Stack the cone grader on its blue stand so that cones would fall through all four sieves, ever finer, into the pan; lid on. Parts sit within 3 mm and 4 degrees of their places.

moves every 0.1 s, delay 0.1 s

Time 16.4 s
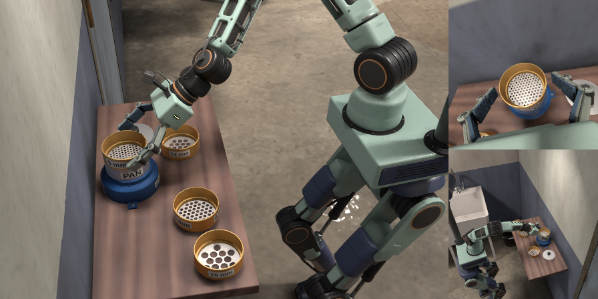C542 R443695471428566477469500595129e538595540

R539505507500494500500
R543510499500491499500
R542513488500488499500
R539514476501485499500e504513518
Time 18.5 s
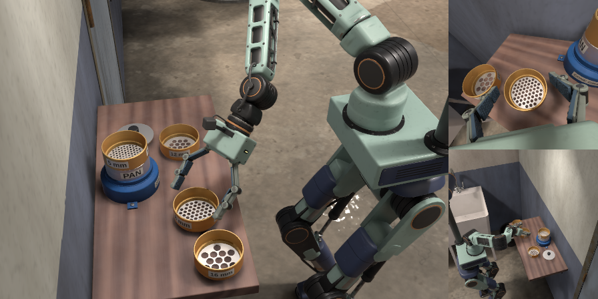C542 R484712443451568445426500567121e532616554

R499510499500500500460
R500506500500500500460
R500502500500500500460
R500501500500500500460
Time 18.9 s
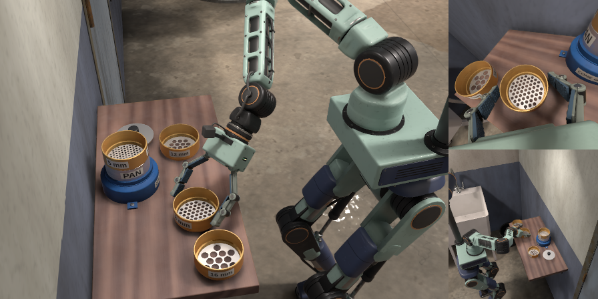C542 R483716443451568445426500567113e530622555

R500500500500500500460
R500500500500500500490
R500500500500500500490
R500500500500500500490
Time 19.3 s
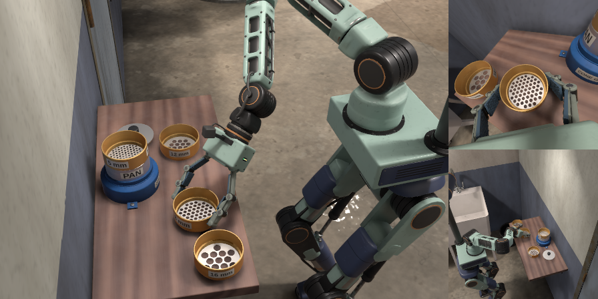C542 R483716443451568445426500567103e530623555

hold
hold
R498490501
R495478503500502500500
R491466506500505500500
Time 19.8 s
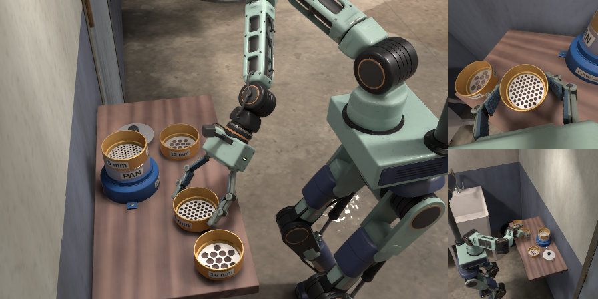C542 R483715443451568445426501567103e531621555

R486459508500508500500
R482456510500509500500
R481455511500509500500
R479455513500509501500e535455476
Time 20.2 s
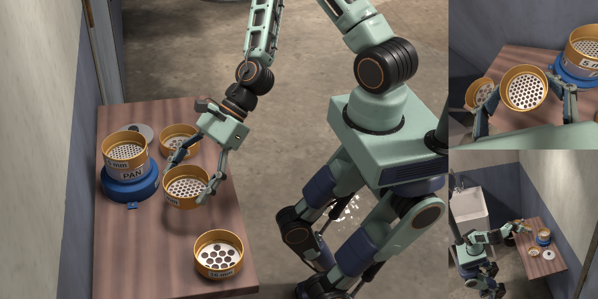C542 R477698446446568451434501575103e541601549

R476458515500509501500
R471465519500509500500
R467473522500510500500
R462482526500510501500
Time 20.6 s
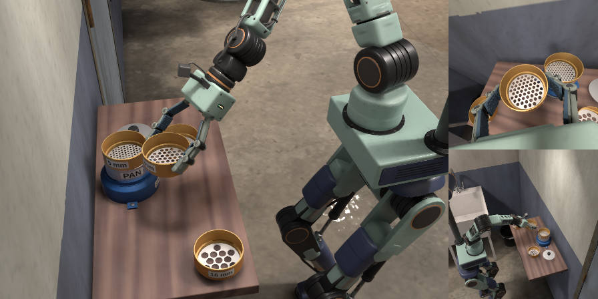C542 R466681453440568459444501583103e556581535

R460492528500510501500
R461502528500509501500
R466507525501508500500
R475509519500505500500
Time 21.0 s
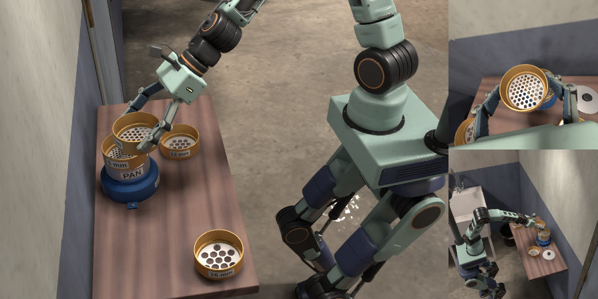C542 R449677464434568468457501590103e555578527

R483508512
R491505507e491509511
R498501502501501500500
R501499500
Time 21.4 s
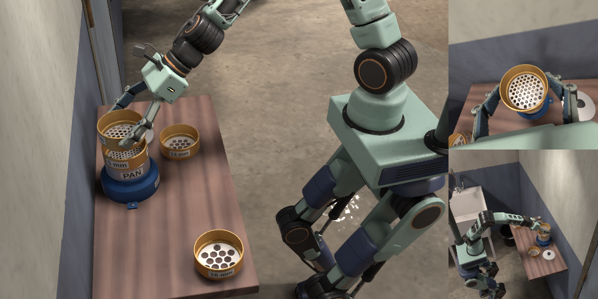C542 R441680470433568470461501592103e549582530

R501500499500500500500
R500501500
R500505500
R500509499
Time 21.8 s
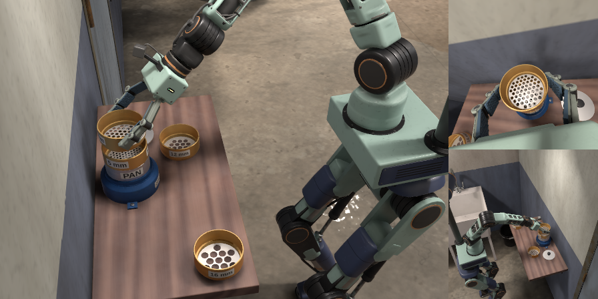C542 R441680470432568471462500592103e549583530

R500510499500500501500
R501509500
R501507499
R500507500
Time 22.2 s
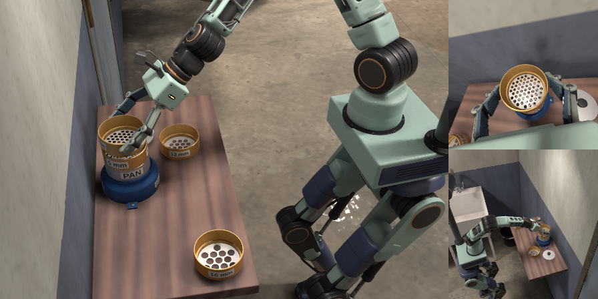C542 R441684469432567472462500592103e545587536

R500506500
R500505500
hold
hold
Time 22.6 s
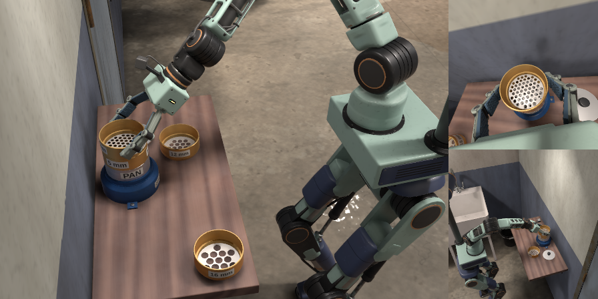C542 R441687469432567471461500592103e543590538

hold
R500502501501500500526
hold
hold
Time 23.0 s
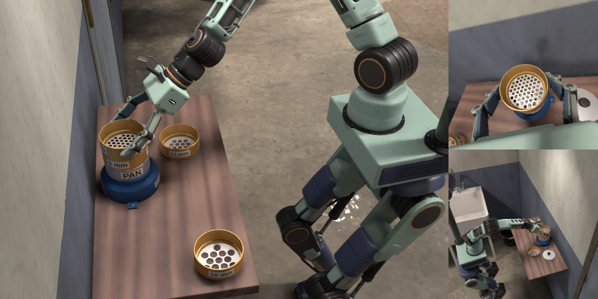C542 R441687469432567471461500592104e543591539

hold
hold
hold
hold
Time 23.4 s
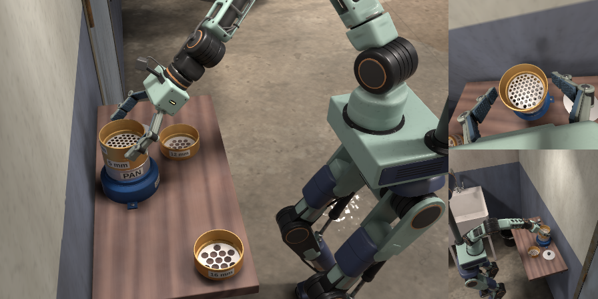C542 R441687469432567472461500592130e543591538

hold
R510503502500501500500
R520506506
R529510512499502499500
R534515517499503499500
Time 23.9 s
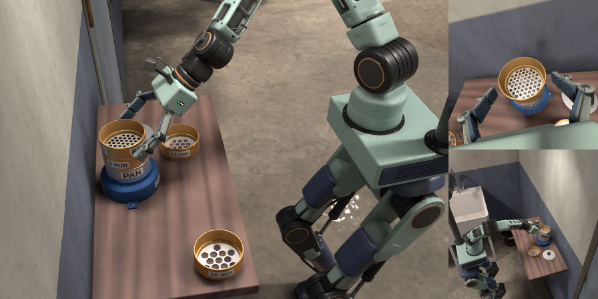C542 R447689471431567473463500593130e545591541

R534518525500504499500
R529519531500505499500e519514530
R525520535500505499500e520516530
R522520538500505499500e521515527
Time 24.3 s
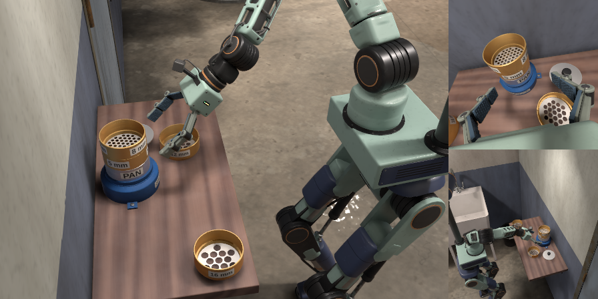C542 R460697483431568477469501595130e552596553

R519519536500505499500e521513522
R518517532500505498500e520512519
R514513525501504499500e516509514
R509509517501503499500
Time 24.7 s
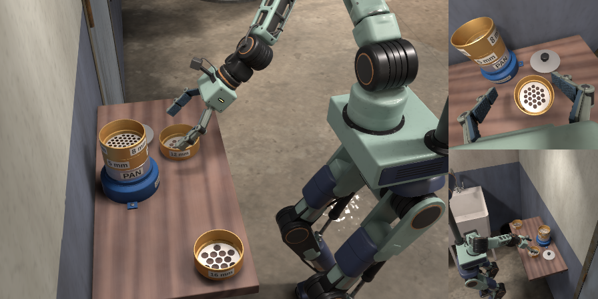C542 R469705500430569483476501597130e563603566

R504505508
hold
hold
R500500500
R500501500
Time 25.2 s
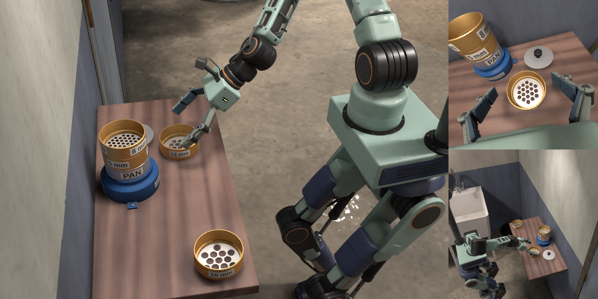C542 R470706502430570484478500597130e565604566

R499508500
R498516500
R497518500
R498516500
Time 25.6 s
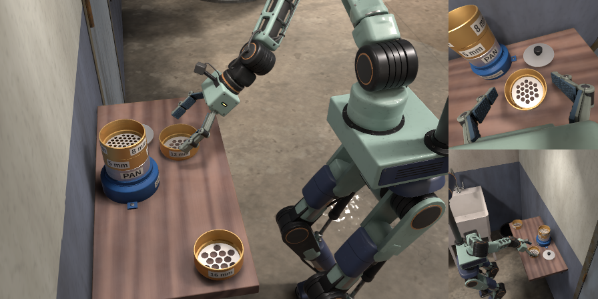C542 R470711502430570484478500597130e562607568

R498513499
R499510500500500500460
R499506500500500500460
R500503500500500500460
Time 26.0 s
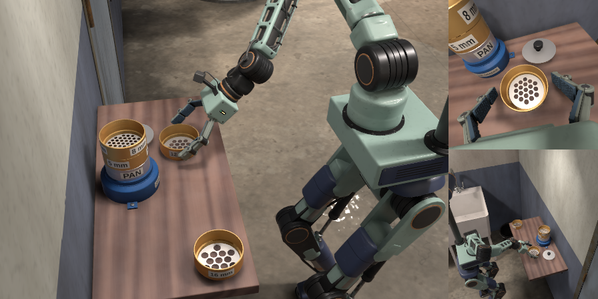C542 R469716502430570484478500597127e559614571

R500501500500500500460
R500500500500500500460
R500500500500500500490
R500500500500500500490
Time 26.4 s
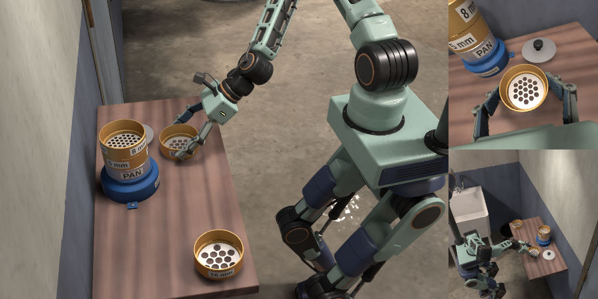C542 R469717502430570484478500597103e558615571

R500500500500500500490
hold
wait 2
R499488499
R498475497
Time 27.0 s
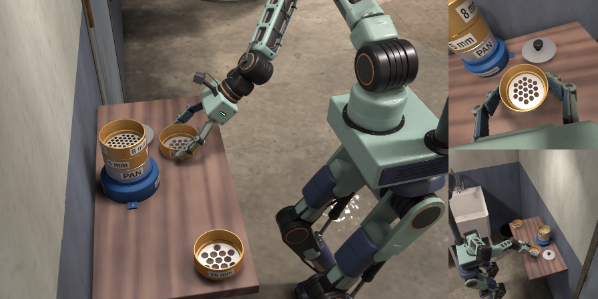C542 R469717502430570484478500597102e558615571

R497462493e513459478
R496453492
R495448491
R495447489
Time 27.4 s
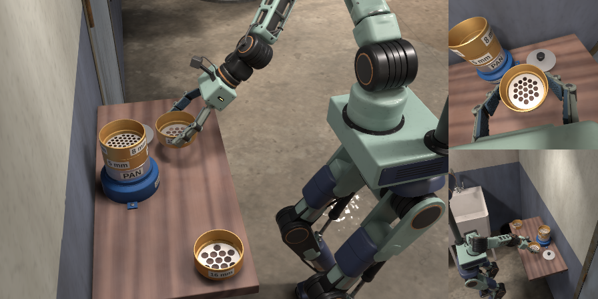C542 R467701499430570484478500598102e564598562

R494448488
R493452487500501500500e525454431
R492466488e514470443
R491482490e504484460
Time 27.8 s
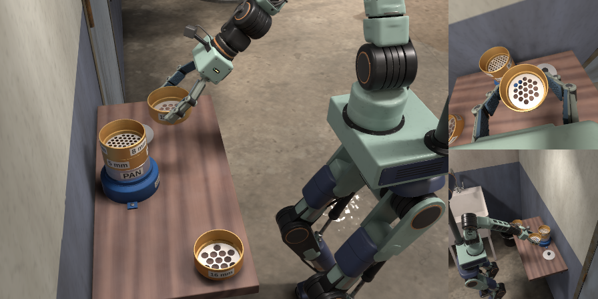C542 R465679494431570484478501598102e576574534

R491489492e500491467
R492490492e500490459
R492489491e500491454
R491487491e501494459
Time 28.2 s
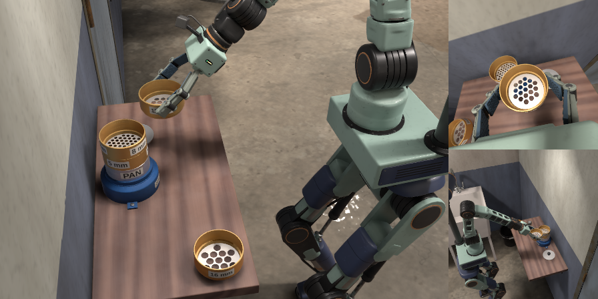C542 R461673490430570484478501598102e577568515

R490488490e498497475
R488492489500501501500e493500490
R486496488e490501495
R486497487e489502494
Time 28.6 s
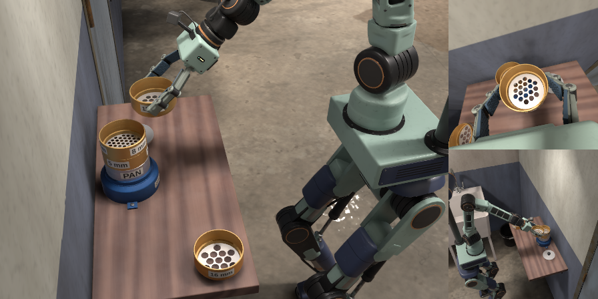C542 R457668485430570484479501598102e576567504

R486497487e489502491
R485498486
R482502482
R479505480
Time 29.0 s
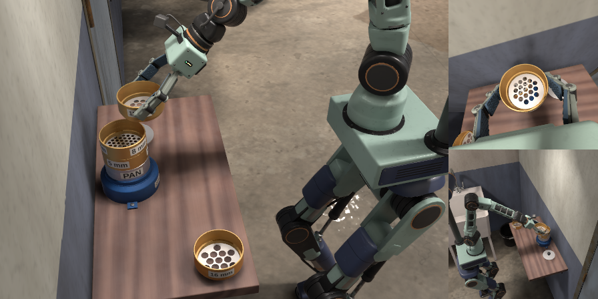C542 R451668479430570484479501598102e571568500

R479506479
R483507482
R488507487
R494503493
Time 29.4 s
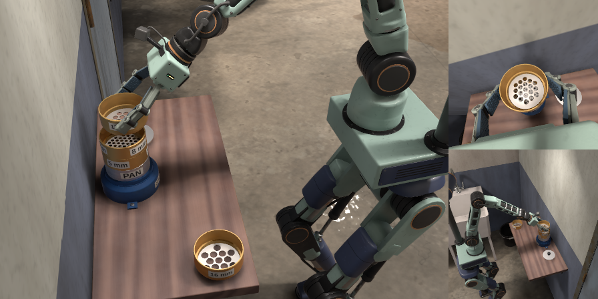C542 R442671471430570485479501598102e562570494

R499500498
hold
hold
R500505501
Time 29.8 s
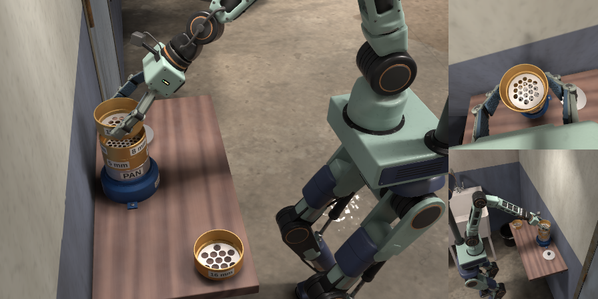C542 R441671469430570485480501598102e560571492

R501510501
R501511501
R501509501
R500508500
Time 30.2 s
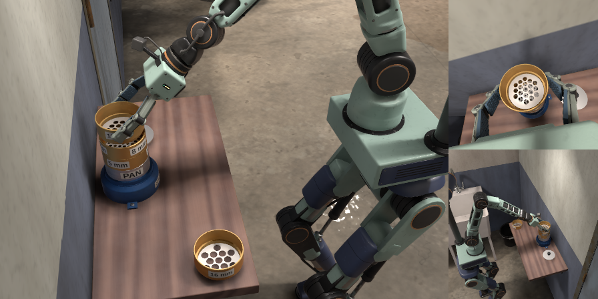C542 R441675470430570485479501598102e558572494

R500507500
R500506500
R500505500
R501503500
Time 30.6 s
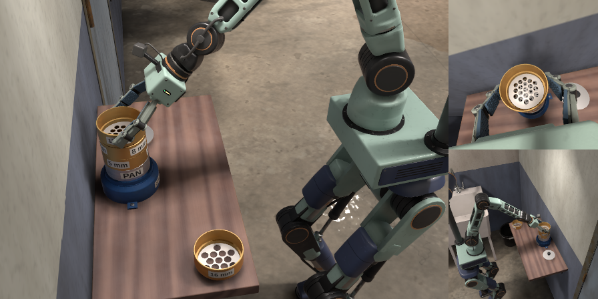C542 R441678470430570485480501598102e555573496

hold
hold
hold
R500501500499500500527
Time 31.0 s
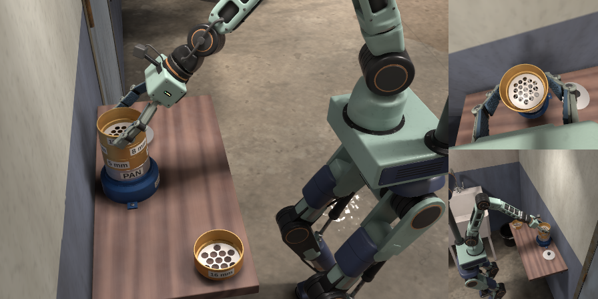C542 R441679470430570485479500598102e555573496

hold
hold
hold
hold
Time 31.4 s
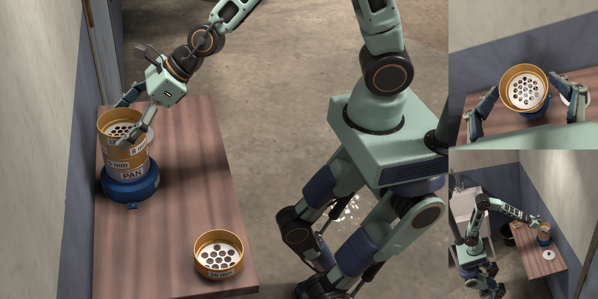C542 R441679470430570484479501598127e555573497

hold
hold
hold
R508493502
R517486503
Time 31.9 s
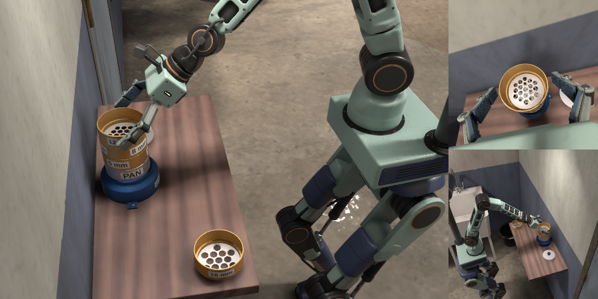C542 R441679470430570484479501598129e554573497

R531484501500499500500
R540489497500497499500
R542498491500496500500
R540507483500496500500
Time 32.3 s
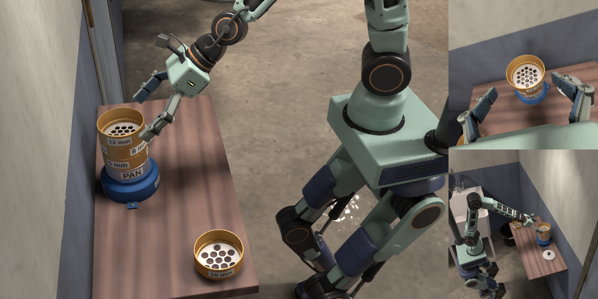C542 R455673470430569483477501597129e568568499

R536515474500495500500e512498502
R532519465500494500500e500500504
R528522462500495500500e488503506
R524523461500495500500
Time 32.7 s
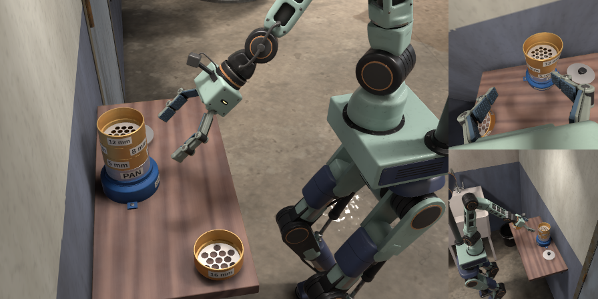C542 R471680458431569478470500595129e574567500

R522523460499494500500
R521523459499494500500
R522524458499494500500
R522523459500494500500
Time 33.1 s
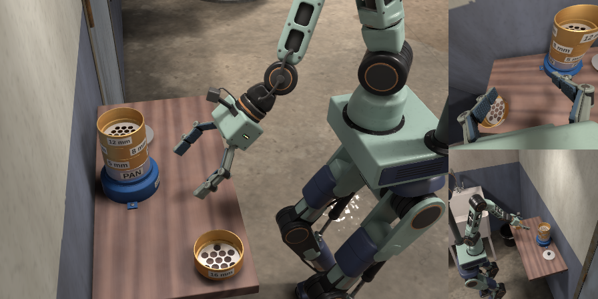C542 R481690441433568472463501593129e562570502

R524523461500494500500
R525523463499494500500
R526521466499494500500
R524519468500495500500
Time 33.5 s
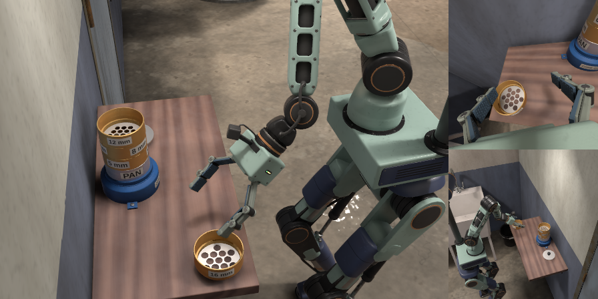C542 R493700424435568466455501589129e545578497

R519515474500496500500
R513512481499497500500
R506507490499498500500
hold
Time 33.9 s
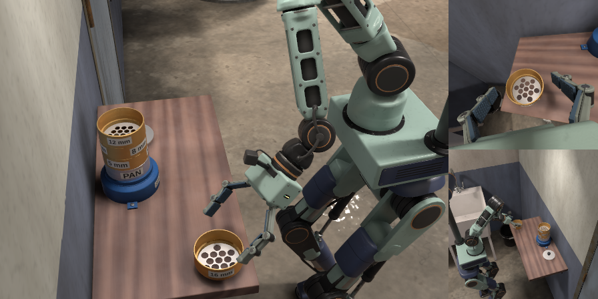C542 R500706414437568463450501587129e535585489

hold
R500499500
R500500500
R498507499
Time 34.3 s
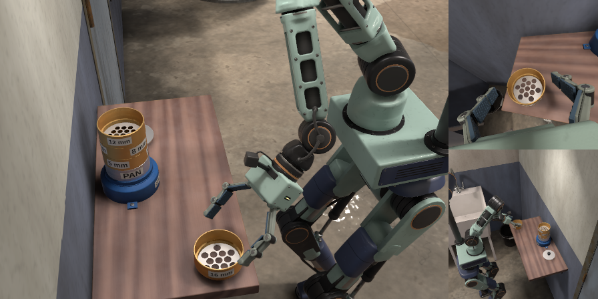C542 R500706413437568462450501586129e534586488

R494515499
R493518497
R494516497
R496513497
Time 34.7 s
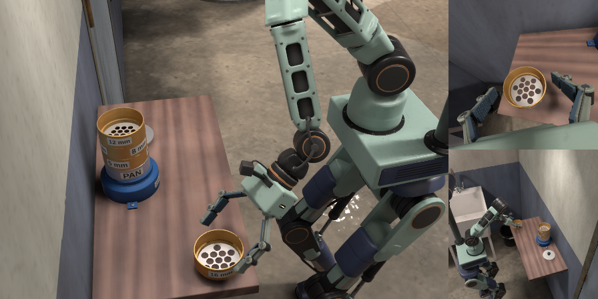C542 R498712413437568462449501586129e528591487

R496510499501500500460
R497507499501500500460
R499504499500500500460
R500501500500500500460
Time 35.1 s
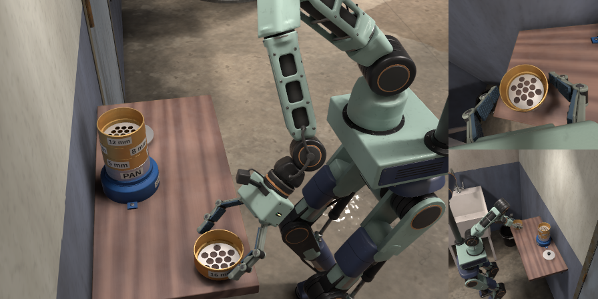C542 R496717412437568463450500586115e524596485

R500500500500500500460
R500500500500500500490
R500500500500500500490
R500500500500500500490
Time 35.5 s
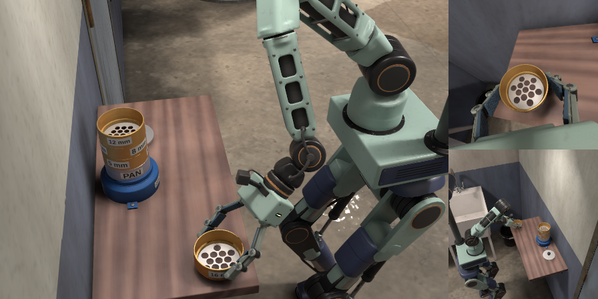C542 R496717412437568463449500586104e524596485

hold
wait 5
R497488503
R493476508500501500500e519477516
R487466516500502500500
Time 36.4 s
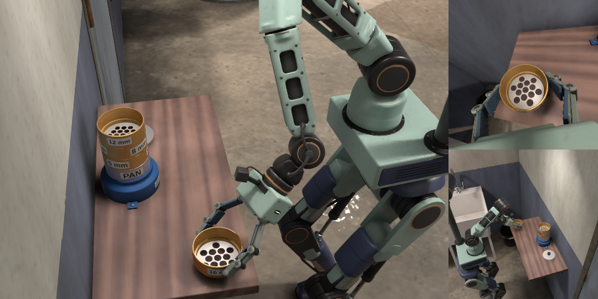C542 R495713413437568463450500586103e525594486

R480461522500502500500
R476459525500502500500
R475459527500503501500
R475459527500503501500
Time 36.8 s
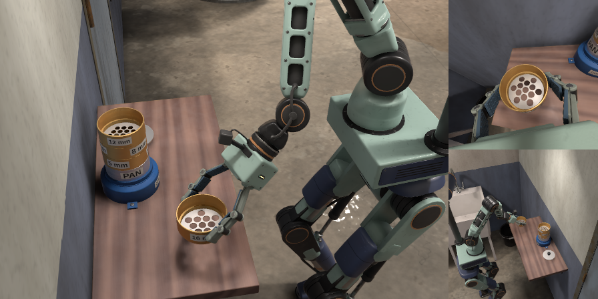C542 R486696422436568465452501588103e542579496

R475459527500503500500
R475459526500503500500
R477463525501503501500
R484474517
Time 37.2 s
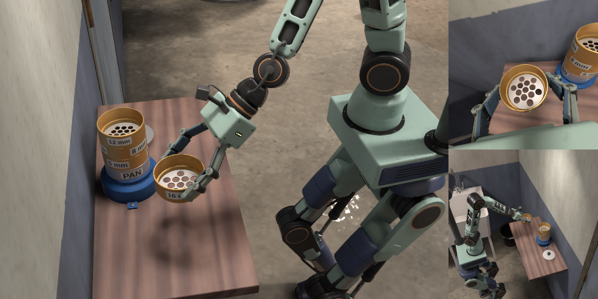C542 R475679434435568467456501590103e565569498

R491486509500501501500
R494492506
R495493506500501500500
R495493505500501500500
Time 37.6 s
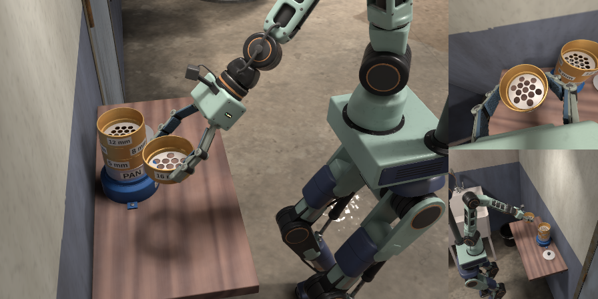C542 R471672438434568469457500590103e573567497

R495494505500501500500
R495494506
R495493506500501500500
R496493507
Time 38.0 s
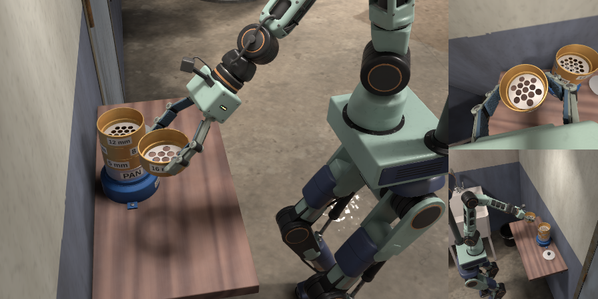C542 R469670440434568469458500591103e575567496

R496493506501501500500
R495494505
R494495505
R494494507500501499500e498500507
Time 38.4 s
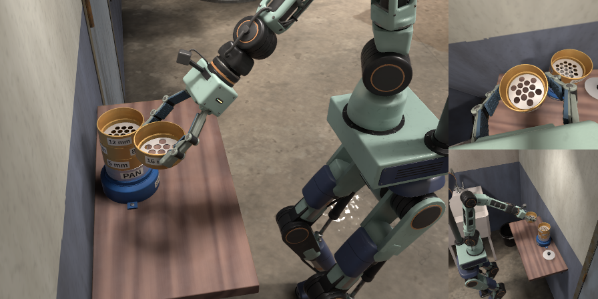C542 R466667443433567470459500591103e576567495

R494493507e497500511
R494494509e496501513
R494493508500500499500e496501513
R494494508e497501511
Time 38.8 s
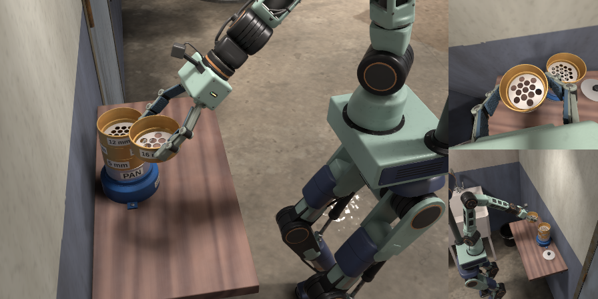C542 R464665446433568471460500592103e576567497

R494495506500500500500e497501508
R494495506
R494495507500501500500
R494495508
